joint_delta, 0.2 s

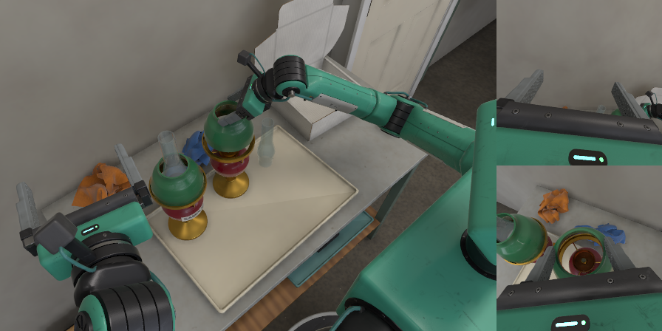R joints 57 22 -47 105 -136 81 23, 676 -26 350, 58 41 -70, 58 -81 0, 77. L joints 43 66 20 138 -111 80 35, 452 377 690, 98 -19 -7, -19 -98 2, 110. Torso joints 803. Base. Camera 103 391 1101, 44 -37 -82, -64 -77 1

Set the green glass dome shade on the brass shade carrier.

R493500496499493492500494 L500500501500500500500500 B500500500
